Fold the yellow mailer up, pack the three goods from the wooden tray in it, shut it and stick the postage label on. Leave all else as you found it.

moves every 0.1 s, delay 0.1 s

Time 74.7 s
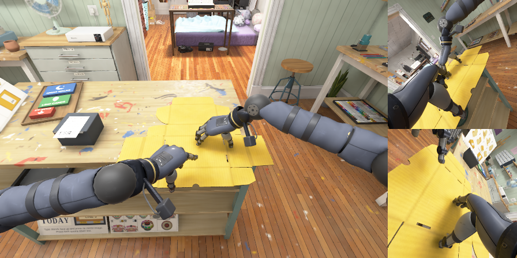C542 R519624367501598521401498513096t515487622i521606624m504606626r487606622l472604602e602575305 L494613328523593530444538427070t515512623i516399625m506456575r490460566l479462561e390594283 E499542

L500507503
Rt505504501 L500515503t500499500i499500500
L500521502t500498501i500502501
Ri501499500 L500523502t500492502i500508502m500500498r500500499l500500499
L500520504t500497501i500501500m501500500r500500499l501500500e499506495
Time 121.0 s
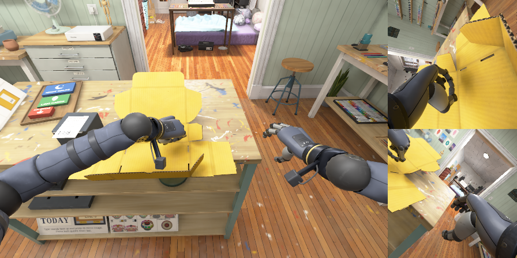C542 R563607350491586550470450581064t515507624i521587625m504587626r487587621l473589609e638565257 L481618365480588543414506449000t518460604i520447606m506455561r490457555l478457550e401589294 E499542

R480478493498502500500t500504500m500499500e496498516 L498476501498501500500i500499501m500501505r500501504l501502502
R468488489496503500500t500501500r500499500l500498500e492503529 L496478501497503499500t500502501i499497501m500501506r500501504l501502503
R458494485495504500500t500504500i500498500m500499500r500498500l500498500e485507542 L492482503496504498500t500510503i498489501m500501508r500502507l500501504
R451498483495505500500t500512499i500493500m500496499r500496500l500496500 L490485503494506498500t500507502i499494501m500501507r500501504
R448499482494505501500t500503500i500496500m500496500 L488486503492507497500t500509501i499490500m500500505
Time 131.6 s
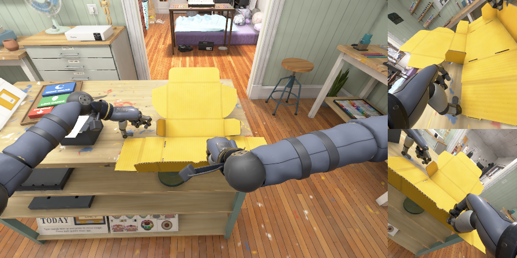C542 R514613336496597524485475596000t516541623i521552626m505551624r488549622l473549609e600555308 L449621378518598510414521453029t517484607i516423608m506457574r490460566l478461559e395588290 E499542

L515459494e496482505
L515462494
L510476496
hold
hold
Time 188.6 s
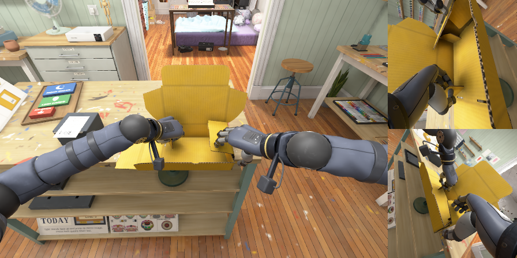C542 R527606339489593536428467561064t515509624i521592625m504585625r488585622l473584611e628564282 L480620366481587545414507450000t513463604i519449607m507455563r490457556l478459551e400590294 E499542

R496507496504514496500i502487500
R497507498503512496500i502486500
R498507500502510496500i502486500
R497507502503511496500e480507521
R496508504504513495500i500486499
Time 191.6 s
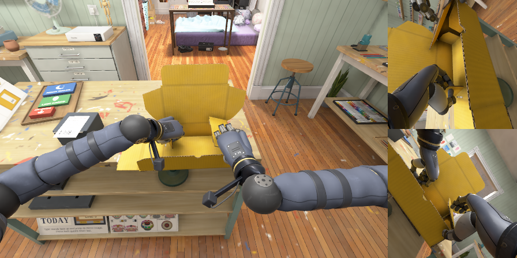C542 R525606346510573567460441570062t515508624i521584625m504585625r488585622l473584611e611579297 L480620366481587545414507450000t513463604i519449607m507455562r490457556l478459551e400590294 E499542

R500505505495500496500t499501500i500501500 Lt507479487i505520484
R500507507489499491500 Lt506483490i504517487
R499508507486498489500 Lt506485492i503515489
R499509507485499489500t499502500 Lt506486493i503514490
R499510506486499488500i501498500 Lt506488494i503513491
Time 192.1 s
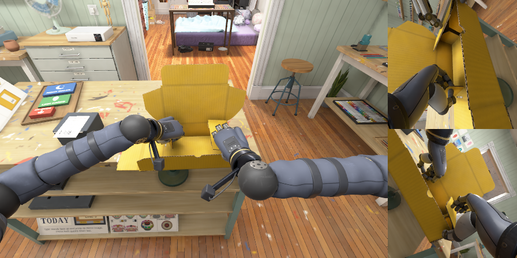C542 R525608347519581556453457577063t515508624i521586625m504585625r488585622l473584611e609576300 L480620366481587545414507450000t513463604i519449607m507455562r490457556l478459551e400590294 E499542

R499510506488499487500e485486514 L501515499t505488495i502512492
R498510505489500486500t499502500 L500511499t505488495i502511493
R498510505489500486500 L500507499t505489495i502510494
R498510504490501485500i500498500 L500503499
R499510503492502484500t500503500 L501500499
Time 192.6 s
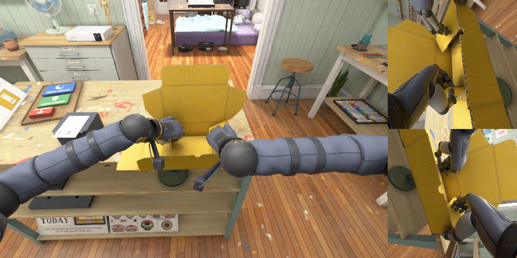C542 R525612348540583539446487583062t514508624i521585625m504585625r488585622l473584611e601570307 L480620365481588543414506450000t514463605i520450607m507455561r490457556l478459551e400590293 E499542

R500510503494502484500 L501500500
R500509502496502485500i500501500 L500500500t504490495i502509493
R500505501497502491500t501502500
R500502501499501497500t501502501
Rm500499501
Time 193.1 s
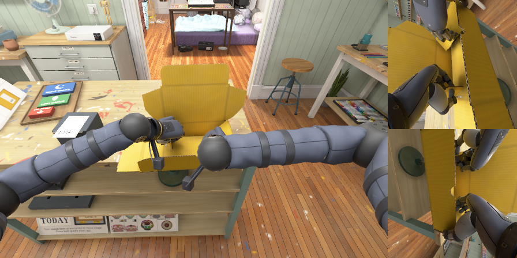C542 R525615348560574530448507585061t514509624i521585625m504586625r488585622l473584611e590568313 L480620365481588543413505450000t515464605i519450608m507455562r490457556l478459551e400590293 E499542

R501501500500500500500
R501501500499499500500t501501500
R503501499497494503500t501499500i500499500m500499500r500498500 L500502501t503492496i502507495
R506501498494488506500t500503499i500497500m500498499r500494500l499497499 L500503501t503493497
R508500498492485507500t500508499i500494500m500497499 L500504501i501506496
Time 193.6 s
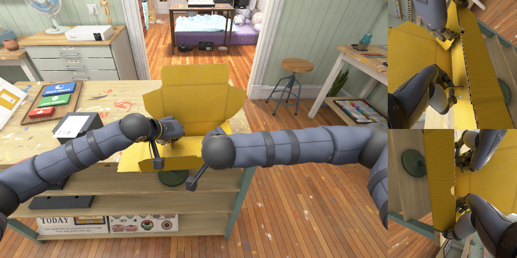C542 R526615348556577532443507582061t516509625i521584625m504586626r488584622l473584611e592568312 L480620365481588543413505450000t515464605i519450607m507455562r490457556l478459551e400590293 E499542

R508500498492484508500t500509499e533493481 L500505501
R507500498493485508500i500495500m500495500r500497500l500499499 Lt502494497
R506500499494487507500t499503500m501494500r500495500l500496499 Li501505496
R504500500495490505500i500497500r500495500l500495500 Lt502494498
R503501501496493503500t499500500m500495500r500495500l500496500
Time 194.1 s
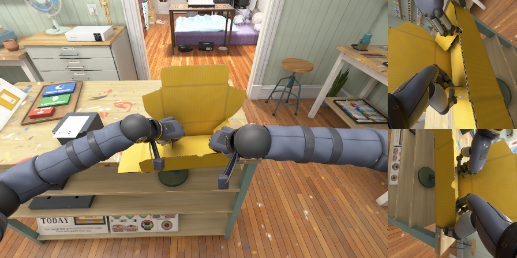C542 R528615347537586534423508563047t516518624i521577625m504582625r488577622l473578609e607565303 L480620365481588543413505450000t515464605i519450607m507455562r490457556l478459551e400590293 E499542

R502501502496495503500i500498500m500496500r500496500l500497500 Li501505497
R502501503495495503500t499499500
R503502506492492504500l500498500
R502502509489489505500r500497500l500498500
R502501511488488507500t499501500m500499500
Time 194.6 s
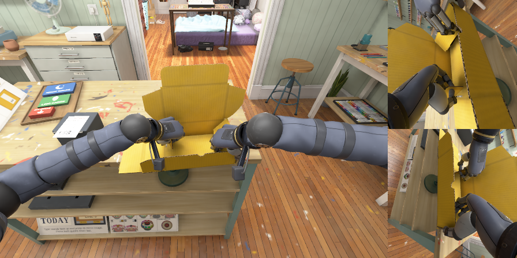C542 R528615348527592529414509551045t516516624i521575625m504577625r488573622l473574609e612564300 L480620365480588543413505450000t515464605i519450607m507455562r490457556l478459551e400590294 E499542

R501500512487488507500
R500500512487488507500r500499500
R499500511488489507500
R499500507493493505500
R500500503t499501500
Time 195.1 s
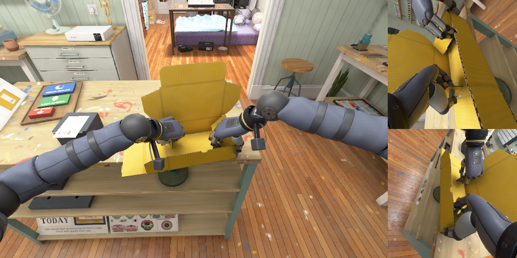C542 R528615353511599512405507530046t516515624i521575625m504577625r488571622l473573609e612564299 L480620365480588543413505450000t515464606i519449607m507455562r490457556l478459551e400590293 E499542

hold
hold
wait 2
R500501500
R500500499
hold
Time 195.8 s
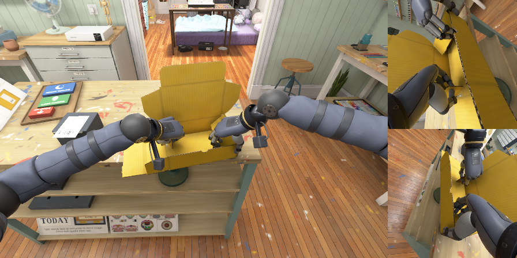C542 R528615352510599512405507529046t516515624i521575625m504577625r487571622l473573609e612564299 L480620365480588543413505450000t515464606i519449607m507455562r490457556l478459551e400590293 E499542

hold
Lt501495498
hold
R501501505498496500500r500501500l500501500
R502501512496489500500t499499500i500503500m500503500r500505500l500505500
R502501517495484500500i500504500r500507500l500507500e487500511
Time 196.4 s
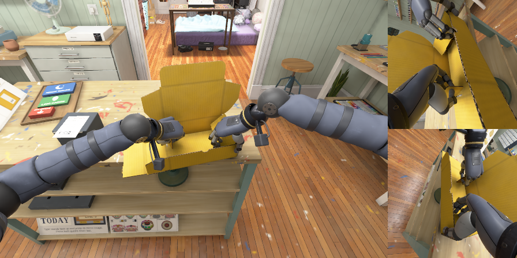C542 R528615354510599510403507525046t516515624i521575625m504577625r487572622l473573609e612564300 L480620365480588543413505450000t515464606i519450607m507455562r490457556l478459551e400590294 E499542

R501501519495482500500i500504500r500507500l500507500
R502500519495482500500t499503500i500499500m500499500r500502500l500502500
R502500519495482500500t499509499i500495500m500498500r500499500
R501501517496484500500t500510499i500494500m500497500r500499500l500499500 L500503500
R500501514496486500500t500510499i500495500r500499500
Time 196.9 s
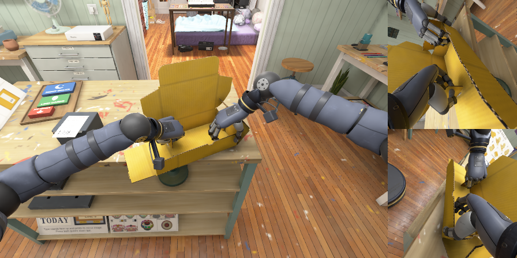C542 R529615363508600504401508492044t516518624i521575625m504578625r487578622l473580609e602565307 L480620365480588543414505450000t515464606i519449607m507455562r490457556l478459551e400590293 E499542

R501501510497490500500t500509499i500495500m500497500r500499500
R501502506499494499500t499510498i500494499m500497499
R501506503500497496500t498510498i500493499m500496500r500498500l500499500
R501512501501499493500t498511498i500492499m500496500
R501514501502499492500t497510498i501492499m500497500r500498500
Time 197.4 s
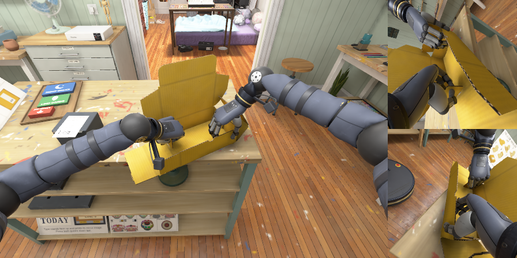C542 R529616367510599502403510479032t519526623i520573625m504573625r488576622l473579609e594566311 L480620365480588543414505450000t515464606i519450607m507455562r490457556l478459551e400590293 E499542

R502513501501499494500t497510498i501492499m500497500r500498500l500499500
R503511501t496510497i501491498m500497499r500498500
R504509500500499498500t496511497i501491498m500496499r500497500
R505507500500499498500t496511497i501490498l500499500
Rt496511497r500497499
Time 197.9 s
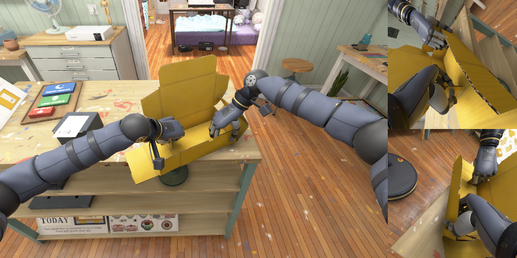C542 R530619367517599504404517480021t521533622i519569624m504568624r488573622l473578609e592566312 L480620365480588543414505450000t515464606i519450607m507455562r490457556l478459551e400590294 E499542

R505507501500499498500t496511497i501489498m500498500r500497499
R505507501t496512497i501488498m500498500l500499500
R505506500499499498500t496512496i501487497m500497499
R506506500499499498500t495513496i501486497r500498500l500499500
R506506500500498497500t495513495i501485496m500497499l500499500
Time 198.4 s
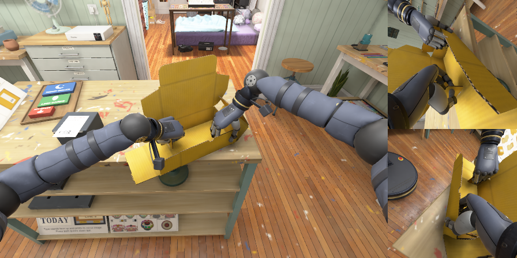C542 R531619367518598504404519481014t522538621i519569625m504564623r488570621l473577609e593565312 L480620365480588543414505450000t515464606i519450607m507455562r490457556l478459551e400590294 E499542

R506506500t496513495i502484496e500498500
R506506500499499500500t496513495i502483496m500498500r500498500l500498500e501498500
R506505501498499503500t496514495i502482496m500498500
R507504501498498504500t495514494i501481495m500498500r500498500
R507503500498498505500t495515494i501480495m500497500r500498500l500498500
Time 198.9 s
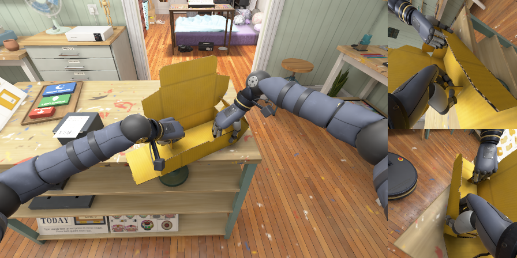C542 R532620368516599504403516480007t524543620i519569625m504561623r488567621l473575609e593565312 L480621365480588543413505450000t515464606i519450607m507455562r490457556l478459551e400590294 E499542

R505503500498499504500t495516493i501479494r500498500
R503502499499499502500t495516493i502479494m500497500r500498500
Rt495516492i502477493m500497499r500498500l499498500
Rt495517491i502476493m500497499r500498500
Rt495518491m500497499r500497500l500498500
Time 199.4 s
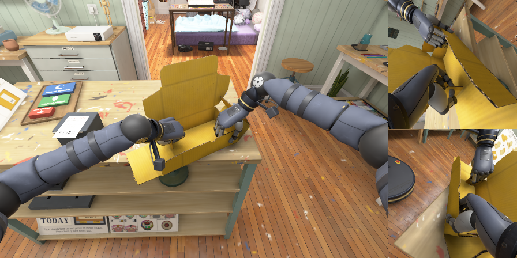C542 R533620368511599503403511481001t525546619i519568625m504557622r488564621l473572609e595567310 L480621364480588543413505450000t515464606i519450607m507455562r490457556l478459551e400590293 E499542

Rt495519490i501475492l500498500
Rt495520489i501474491m500498499r500497499l500498500 Lt501494497
Rt495521489i501473491m500498500r500497499l500498500
Rt495521488i500472490l500498500
Rt494522487m500498500r500498500l500498500
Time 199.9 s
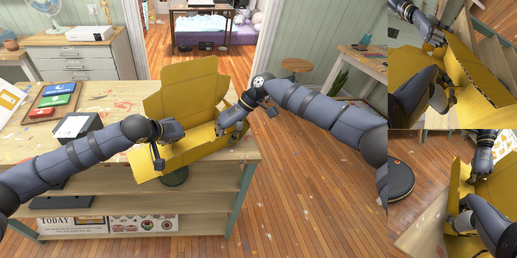C542 R533620368510599503402511481000t527548619i521567626m504553621r488559620l473570609e595567310 L481620364480588543413505450000t515464606i519450607m507455561r490457556l478459551e400590293 E499542

R502502497499499499500t494521487i501472490m500498499l500498500
R499501490499503499500t494516490i504478491m500497499r500498500l500498500
R497501482499507499500t492517490i501476490l500498500
R497502476499509499500t489519489i497476490m500498499r500498500l500498500
R496502474499509499500
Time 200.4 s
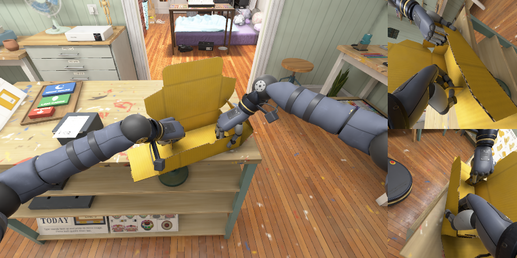C542 R532620363511599502401511490000t533554615i522559625m504550620r488557620l473567609e599567308 L481620364481588543413505450000t515464605i519450607m507455561r490457556l478459551e400590293 E499542

R494501475498508500500t489520488i498476489m500498499r500498500l500498500
R492501476498508500500
R491501477499509499500
R490501478499510499500t491516490i502478490m500499501r500498500l500498500e510494493
R490501479499510500500e507494495
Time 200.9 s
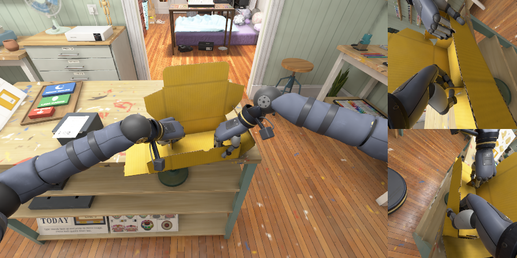C542 R528620351511599500401511509000t531559613i517556624m504548619r488555620l473564609e607567303 L480621364481588543413505450000t515464605i519450607m507455561r490457556l478459551e400590293 E499542

R489501479499509500500e506494496
R488501478499509500500t490516491i501477490m500499500r501498499l500498500e504497497
R488501481499508499500
R492501488499504500500
R497501494499500500500t490517489i501476489m500499499l500498500
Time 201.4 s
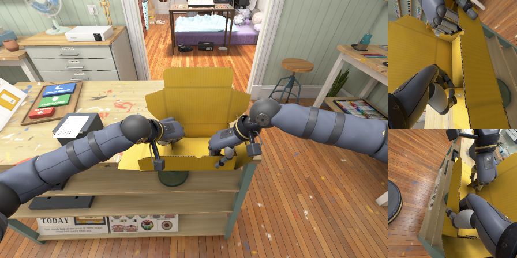C542 R523620341511599498405511528000t532559614i519556624m504547620r489552619l473562609e611564301 L480621364481588543413505450000t515464605i519450607m507455561r490457556l478459551e400590293 E499542

hold
hold
Rl500498500
L498506502t502488493i502509494m500501503r500500501l501500501
L498509502t503480488i503516488
Rl500498499 L497511502t504477484i504519484
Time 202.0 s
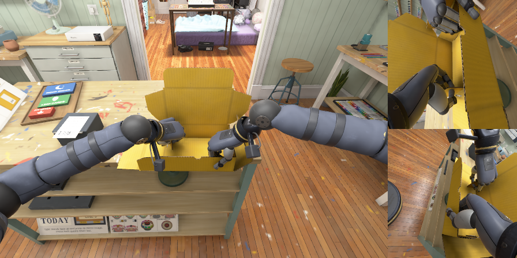C542 R522620340511599497405511528000t532560614i518556625m504546620r489552619l473558609e611564300 L481621364481588544413506451000t515464605i519450607m507455561r490457557l478459551e400590293 E499542

R499500499t493515490 L497513502t504477484m500500502
Rt492507496i502481492m500504502r499503501l500501500 L496514502t506476484i505520483r500500499l500500499
Rt489490506i502493498m500510505r499506502l500504501
R500500499499499500500t486472510i502506500m500517505r499512502l499509501 L496514502
R501499497498499500500t484473510i500505500m500511503r500507502l500505500
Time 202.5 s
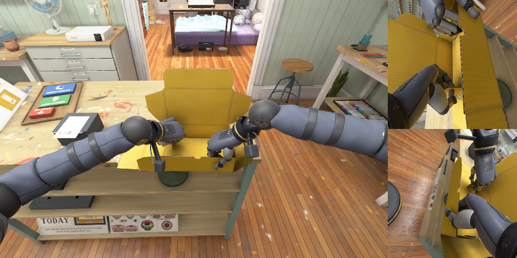C542 R522620341511599498405511529000t534555616i520556625m504553623r488556620l473560609e611564301 L481621365481588544413506451000t515463605i520450607m507454561r490457556l478459551e400591293 E499542

R501499499498501500500t482467507i501512501m500511502r500509501l500508500
R499499499499502501500t482479503i501507501m500503501r500503500l500502500
R498498499499504501500t482479499i502512500m500507500r500507500l500507500
R498498500499506501500t482489498i502508500m500503500r500503500l500503500
R498499500499507500500t485490497i503511500m500507500r500506500l500507500
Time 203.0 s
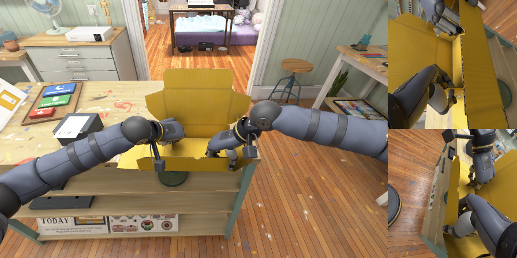C542 R522620340511599496407512536036t516517625i520569625m504566625r488567622l473569609e611564301 L481621365481588544413506451000t515463605i519450607m507454561r490457556l478459551e400591294 E499542

R499499501500508500500t489493497i503510500m500507500r500506500l500506500
R500499501500508500500t493495498r500506500l500506500
R500499501500508500500t497496499i501507500m500506500r500506500l500505500
R500500501499508500500t506506501i499498500m500502500
R500498501499509500500t509522500i498488499m500497499l500502500
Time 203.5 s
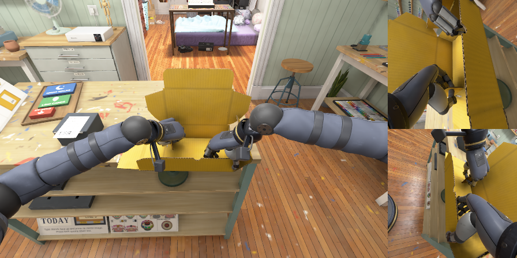C542 R522619339510599495414511550056t506508622i523582625m504576625r488576622l473578609e612563300 L481621365481588544413506451000t515463605i519450607m507454561r490457556l478459551e400591294 E499542

R500488500500508500500t510537494i498479497m500491498
R499477499500507500500t507539488i498479495m500485496r500493500l500493500e501485500
R499472499499507499500t502488502i500507501m500505501r499500500l500501500
R499471498499506500500t499474505i501513502r500501500l500502500
R499469498500506500500t497468505i501514502r500504500
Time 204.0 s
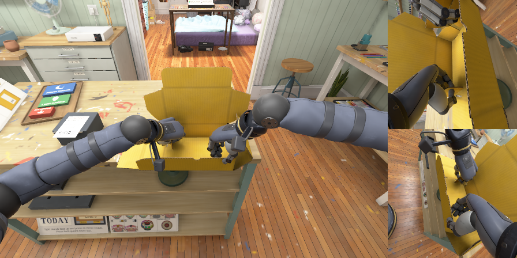C542 R522608337509599493422511562023t517532622i520570624m504570624r487575622l473577609e613558300 L481621365481588544413506451000t515463605i519450607m507454561r490457556l478459551e400591294 E499542

R502472499500507500500t498489501i500505501
R505477501499508501500t499501500i500499500
R510482505499510503500t500506500
R518488508499512505500
R525491512500514506500
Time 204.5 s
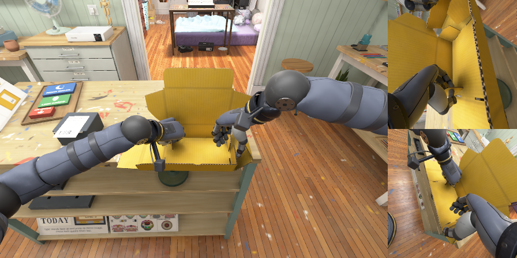C542 R526595337504600492433509573046t515516625i521577625m504577625r487577622l473579609e615552298 L481621365481588544413506451000t515463605i519450607m507454561r490457556l478459551e400591294 E499542

R528493513500516507500
R528494513500517507500e519500477
R528495513499516507500e518501477
R528496515499516508500e516503478
R527503517499516508500e513504480
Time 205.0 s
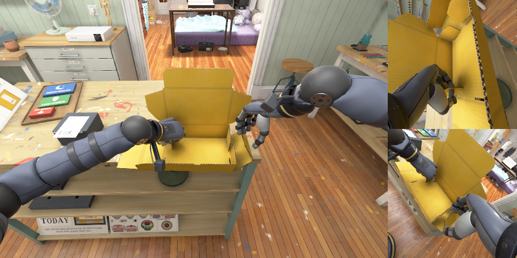C542 R540591343488599492456502590045t515517625i521577625m504577625r487577622l473579609e625553286 L481621365481588544413506451000t515463605i519450607m507454561r490457556l478459551e400591294 E499542

R527511519499516507500
R526519521499516508500
R525523523498516508500
R519527520498513506500
R510527517499509504500
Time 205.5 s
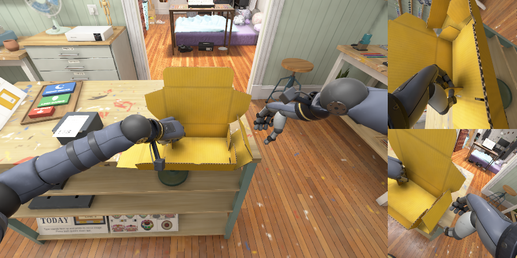C542 R554598353472596496484500599045t515517625i521577625m504577625r487577622l473579609e631556277 L481620365481588544413506451000t515463605i519450607m507454561r490457556l478459551e400590294 E499542

R501529512
R495530509500501501500
R492530507
R492527506500501500500
R494517504
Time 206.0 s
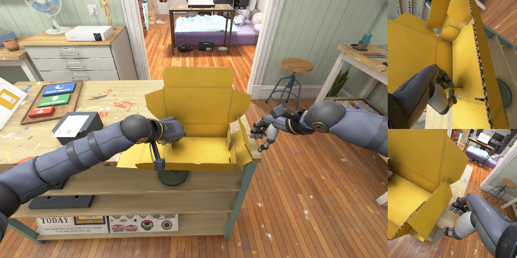C542 R553613357469595497490500599045t515517625i521577625m504577625r487577622l473579609e630562279 L481620365481588544413506451000t515463605i519450607m507454561r490457556l478459551e400590294 E499542

R497507503
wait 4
R499501503
hold
R499501503
hold
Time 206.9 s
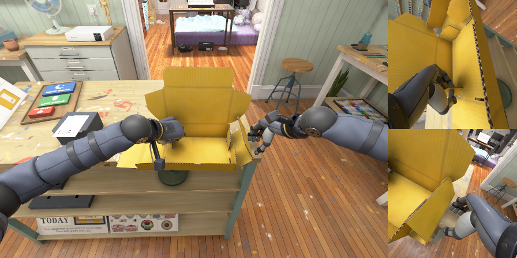C542 R552615358469595497491500600045t515517625i521577625m504577625r487577622l473579609e628563281 L481620365481588544413506451000t515463605i519450607m507454561r490457556l478459551e400590294 E499542

hold
R492502502
R484502502
R482501501e494497510
R485500501e494497509
R487497502
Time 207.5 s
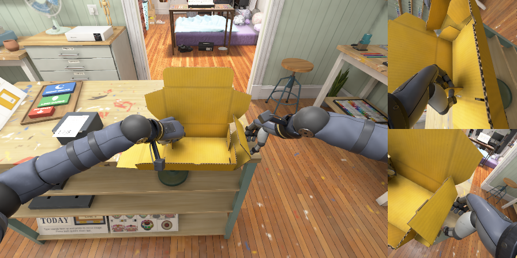C542 R547616358469595497491500600045t515517625i521577625m504577625r487577622l473579609e627564284 L481620365481588544413506451000t515463605i519450607m507454561r490457556l478459551e400590294 E499542

R486494502
R484492502
R482493502
R481495503
R481496503
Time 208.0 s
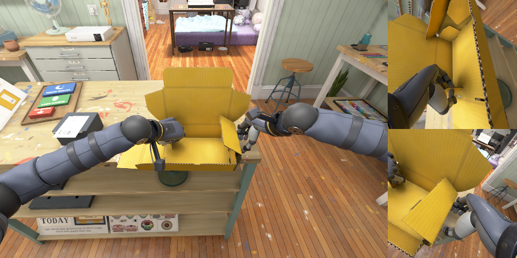C542 R540613357469595497491500600045t515517625i521577625m504577625r487577622l473579609e623563288 L481621365481588544413506451000t515463605i519450607m507454561r490457556l478459551e400591294 E499542

R487497502
R492499501
Ri502502501
hold
Ri503502501
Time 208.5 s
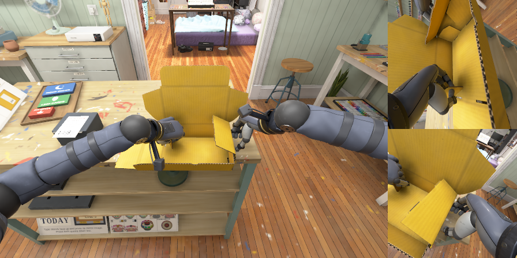C542 R535611358469595498492500600044t515517625i519575625m504577625r487577622l473579609e620563291 L480620365481588544414506450000t515464605i519450607m507454561r490457556l478459551e400590294 E499542

R498501500499500501500t500498500i503505501m500502500r500502500l500502500 Lt506478487i505519486m500501501
R503503496498501502500i504506500 L498516500t505481489i504516488
R507505493497502502500i504505500 L498517500t505483491i503514490
R510505492497503502500 Lt505485492i503513491
R510505491497504502500t500498500i500501500m500502500r500502500l500502500 Lt505486493i503512492
